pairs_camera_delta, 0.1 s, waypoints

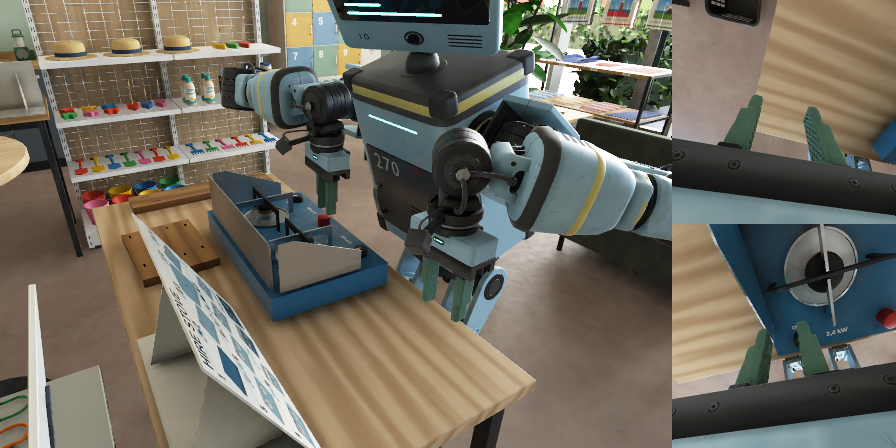R -19 -39 949, -1 89 45, -45 -41 80, 28. L 152 110 655, 1 89 45, -57 -37 73, 46. Base. Camera 614, 0 -89 -46

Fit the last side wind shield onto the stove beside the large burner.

R: position x=-16 y=-13 z=+19 rotation rx=+0.5 ry=-2.5 rz=-1.4 | L: position x=+0 y=+0 z=+0 rotation rx=-0.3 ry=+0.7 rz=+0.3 | base forward=+0 left=+1 turn_left=+0.0
